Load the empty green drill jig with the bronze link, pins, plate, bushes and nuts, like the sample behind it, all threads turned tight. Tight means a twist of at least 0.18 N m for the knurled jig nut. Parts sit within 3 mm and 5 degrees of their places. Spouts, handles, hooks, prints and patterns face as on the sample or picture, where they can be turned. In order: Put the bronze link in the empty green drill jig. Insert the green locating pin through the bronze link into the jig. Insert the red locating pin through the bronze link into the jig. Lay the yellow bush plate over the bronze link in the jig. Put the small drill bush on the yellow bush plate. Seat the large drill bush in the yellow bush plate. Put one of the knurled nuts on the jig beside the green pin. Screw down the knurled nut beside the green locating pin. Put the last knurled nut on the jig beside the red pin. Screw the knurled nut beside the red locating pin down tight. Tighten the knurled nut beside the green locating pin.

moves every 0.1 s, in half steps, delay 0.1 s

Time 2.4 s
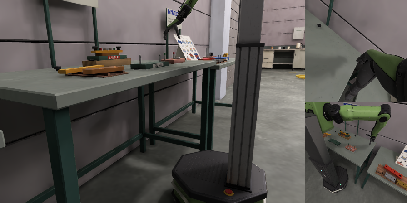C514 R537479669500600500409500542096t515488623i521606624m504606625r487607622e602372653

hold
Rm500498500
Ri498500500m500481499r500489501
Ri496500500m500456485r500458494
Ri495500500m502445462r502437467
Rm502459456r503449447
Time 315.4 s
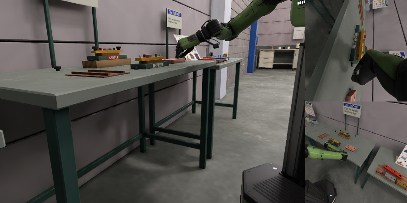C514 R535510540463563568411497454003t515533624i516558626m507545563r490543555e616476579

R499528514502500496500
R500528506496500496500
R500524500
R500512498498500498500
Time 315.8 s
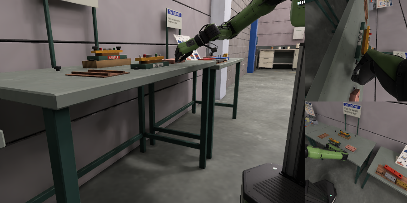C514 R534515543464564568411500454003t515533624i516558626m507545563r490543555e617474581

R500504498
hold
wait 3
R500502500
R500504500498500500500
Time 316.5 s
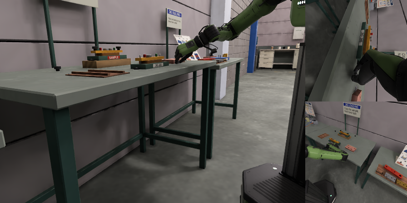C514 R534516543465565568411501454003t515533624i516558626m507545563r490543555e617476580

R502504500
R500504500
R500504500
R500504500500500500500
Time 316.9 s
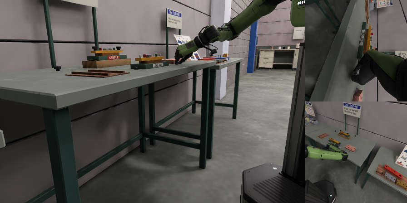C514 R534518543465565567411500454003t515533624i516558626m507545563r490543555e618476580

hold
hold
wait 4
Rt500505499i501494498
Rt500499500i500499500
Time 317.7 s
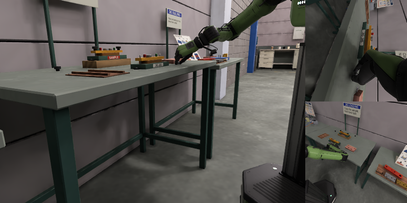C514 R534518543465566567411500453003t515533624i516558626m507545563r490543555e618476580

Rt500499500i500502500
Rt500498500i499503500
Rt500497500i499504500
hold
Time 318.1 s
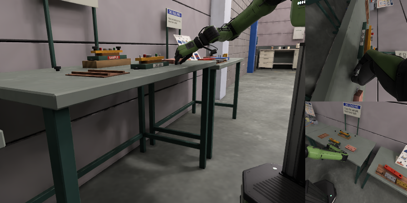C514 R534518543465566567411500453007t515531624i515560626m507545563r490543555e618476580

Rt500499500i499504500m500499503r500499503
Rt501501500i500502499m500498504r500497506
Ri500501499m500499507r500497506
Rt500501500m500500504r500498506
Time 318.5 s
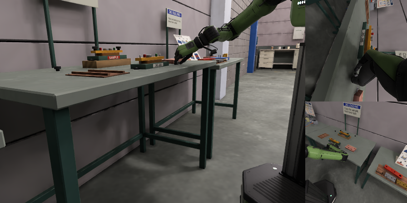C514 R534518543465566567411500453010t515529624i515564626m507544566r490542558e618476580

Rm500500503r500500505
Ri500499500m500500502
Rr500500502
Rm499500502
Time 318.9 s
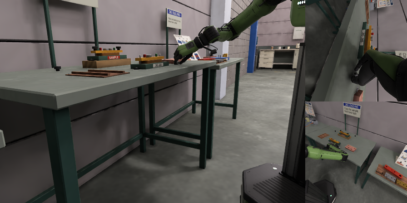C514 R534518543465566567411500453009t515530624i515565625m507543570r490540565e618476580

Rm499500502
Rm500500502
Rm500500502
Rt500492500i500507500m500501502
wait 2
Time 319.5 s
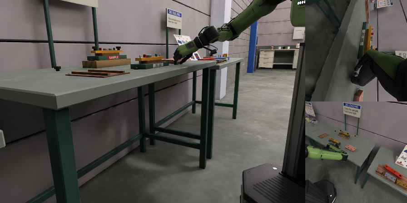C514 R534518543465566567411500453014t515526624i515567625m506543574r490540566e618476580

hold
hold
hold
R500496500
R500490500502500502500
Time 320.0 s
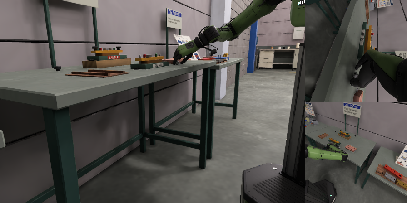C514 R534518543465566567411500454020t515522624i515571625m506544574r490540566e618476580

R500478498502500504500
R498466494504498506500
R493460486500494508500
R491464476492490510500
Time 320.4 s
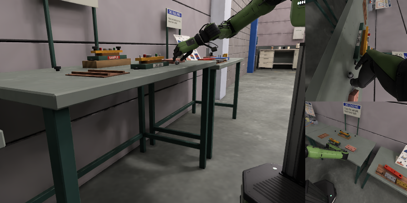C514 R534512542462563568412498452020t515522624i515571625m506544574r490540566e616472581

R491474470486486509500
R492484468482486505500
R492492464480484501500
R486498455474482497500
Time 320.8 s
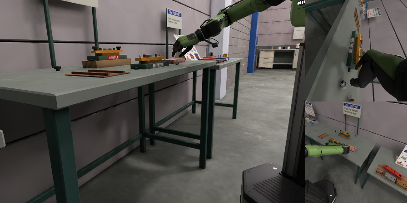C514 R532507536453567557417488445020t515522624i515571625m506544574r490540566e610456584

R473502447466480494500
R463504444459478490500
R459502446457478484500
R462500452457480478500
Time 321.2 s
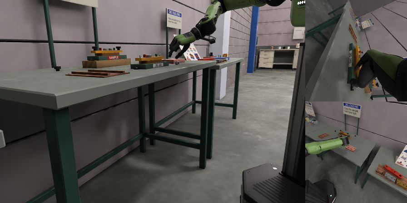C514 R525508523450581530426477437020t515522624i515571625m506544574r490540566e600438581

R468498461461482474500
R475496473462484470500
R481494485464486468500
R486490497466488468500
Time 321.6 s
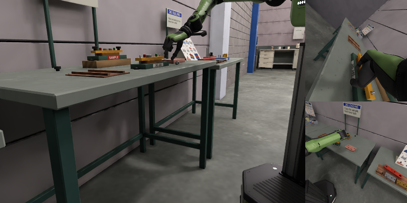C514 R519508515470595496428474435020t515522624i515571625m506544574r490540566e592424574

R492486506470490467500
R497480516472490467500
R499478528472492465500
R504476542474494465500
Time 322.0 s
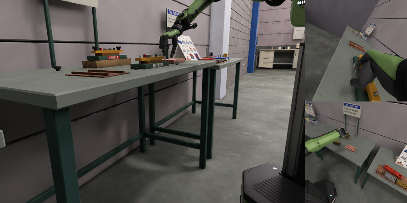C514 R518505517491597476427477435020t515522624i515571625m506544574r490540566e591422573

R511478554474496465500
R521484565474498463500
R534496576474502461500
R538508582478504463500
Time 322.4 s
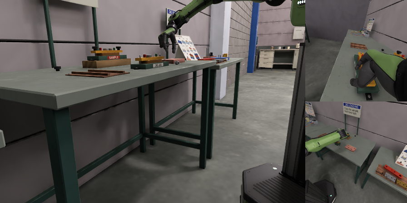C514 R522501529517589458423485438020t515522624i515571625m506544574r490540566e592424574

R538520582484508469500
R534528574491514474500
R525538553497518480500
R518542531499518486500
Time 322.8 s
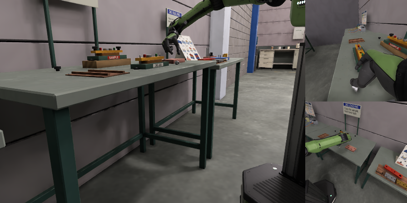C514 R531506546531578446415497448020t515522624i515571625m506544574r490540566e596433578

R509538516500516492500
R502526508500510496500
hold
hold
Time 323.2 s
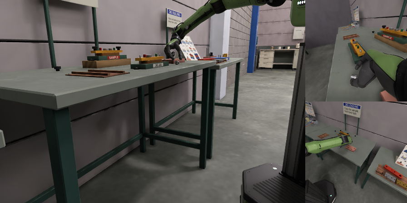C514 R532512548530576443411501455020t515522624i515571625m506544574r490540566e598437580

hold
R500500498
hold
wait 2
R500502500502500502500t500502500i500498500
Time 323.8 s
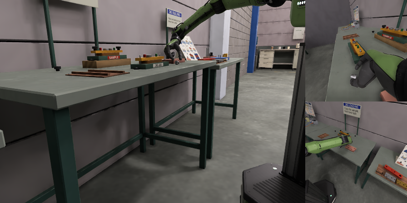C514 R532512548530577443411501455020t515522624i515571625m506544574r490540566e598437579

R500508498t501507499i501493499m500500498r500500499
R502512498504502502500t500502500i500498500m500499500r499500500
R500514500504502502500t500506499i500495499m500500499r500500499
R500516500504502502500t500498501i499503501m500500501r500500501
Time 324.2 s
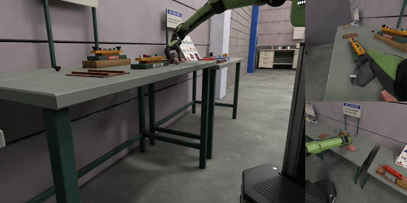C514 R532514548528578445411501455014t515526624i516567625m506543574r490540565e598437580

R500516498506502504500i499502500
R500512498
R500508498
R500506500502502500500
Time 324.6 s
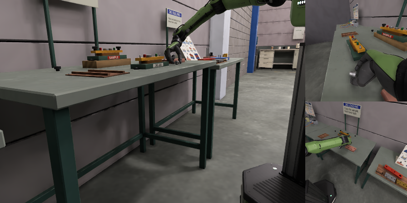C514 R532517548526580447410500456016t515525625i515569625m506544574r490540566e598437580

hold
hold
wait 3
R502498500t499499499
hold
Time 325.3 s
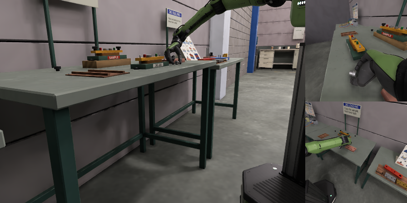C514 R532518548526581447410501457017t515525625i515569625m506544574r490540566e598438580

Rt499500500
hold
hold
Rt500505500i500496500
hold
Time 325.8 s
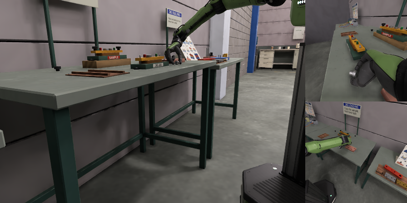C514 R532518548526581447410501457017t515524624i515569625m506544574r490540566e598437580

Rt500505500i500496500
Rt500504500i500496500
Rt500504500i500496500
Rt500502500i500495500
Rt501504499i501496499r500500499
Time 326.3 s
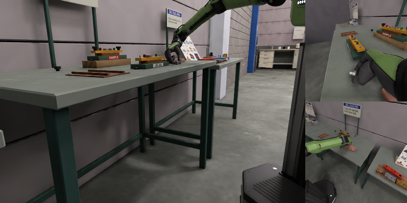C514 R532517548526581447410501457009t515530625i515564626m506544574r490540566e598437580

Rt501509497i501492497m500500497r500500497
Rt501513496i502489496
Rm500500497r500500497
Rt501513496i502488496m500500497r500500497
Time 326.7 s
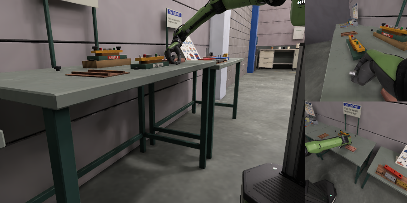C514 R532517548526581447410501457007t515531624i515563625m506544572r490540564e598437580

Rm500500497
Rm500500497r500500497
hold
Rm500500497r500501497
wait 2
Rm500500497r500501498
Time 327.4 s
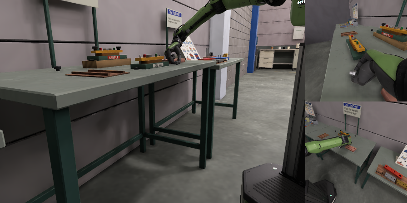C514 R532517548526581447410501457007t515532624i515563625m507544566r490541558e598437580

hold
hold
R500490498496498498500t502512497m500501499r500501499
R498478498492498496500
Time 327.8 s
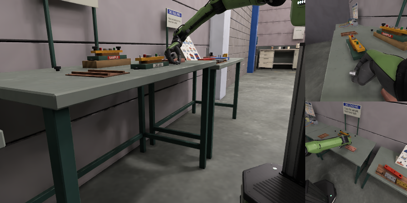C514 R532517548526581447410501457007t515532624i515563625m507544563r490542556e598437580

R496464496490494498500
R494452490492488500500
R491448480492486504500
R488450469494486510500
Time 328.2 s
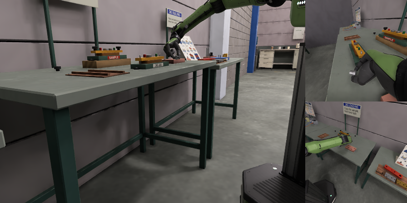C514 R531509547530577444413499451007t515531624i515562625m507545563r490543556e597436579

R486456457495486516500
R484462449497488522500
R479474439499490530500
R475484433504494534500
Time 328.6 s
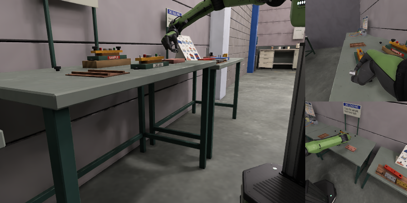C514 R527500537525579444419485443007t515531624i515562625m507545563r490543556e596433578

R475492437506500536500
R473496445508504536500
R478502453510506536500
R482508455512508535500
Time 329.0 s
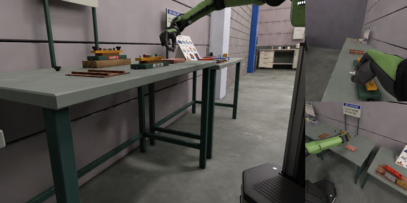C514 R520499523500587450426466442007t515531624i515562625m507545563r490543556e598433580

R488512459512510533500
R492512464512512533500
R493510470512512533500
R495510474512512531500
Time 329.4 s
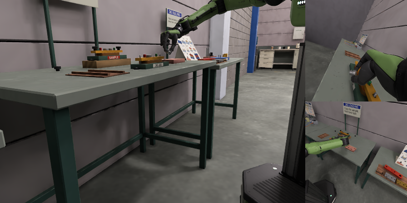C514 R517501516477588458431455443007t515531624i515562625m507545563r490543556e601438581

R497510478514514531500
R499508478514514531500
R501506480514514531500
R503506480513514529500
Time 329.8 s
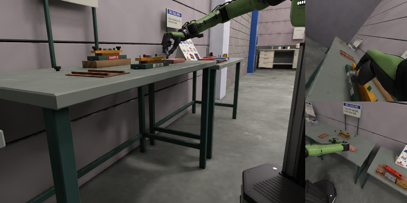C514 R516503512453583470437445445007t515531624i515562625m507545563r490543556e606450583

R503506480513514527500
R501504480513514525500t500513496
R499504478515514521500
R497506476515514519500
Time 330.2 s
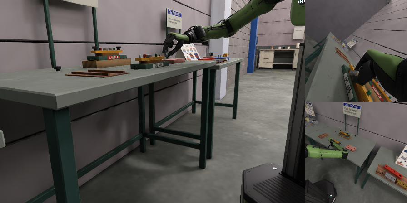C514 R516504508435575484443439445007t515531624i515562625m507545563r490543556e613471580

R493506474515514517500
R491504472515512513500
R489502471517512511500
R486502469518510509500
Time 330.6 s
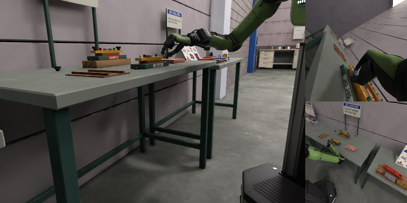C514 R514505503427568499444439444007t514531624i515562625m507545563r490543556e617492568

R482502465518510507500
R478502461518508503500
R476502459520506501500
R476500457522504499500
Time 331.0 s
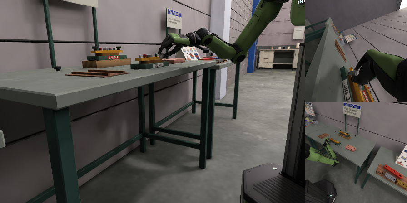C514 R509505495425564515442446439007t514531624i515562625m507545563r490543556e615510544

R472500453524502495500
R470500449526500493500
R467500446528496491500
R465500444529492489500
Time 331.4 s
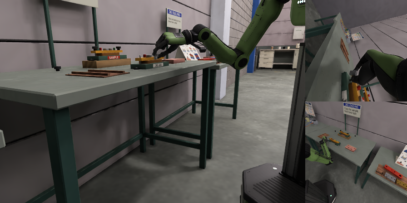C514 R503505486427564525440459431007t514531624i515562625m507545563r490543556e609514528

R463500442531490486500
R461500444529486487500
R464504452525486487500
R470508461521488487500
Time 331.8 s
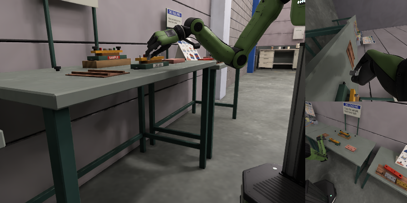C514 R495505475431564534443481420007t514531624i515562625m507545563r490543556e599512508

R476512469518490491500
R483518475514490493500
R491526482510492496500
R495530488t502513496
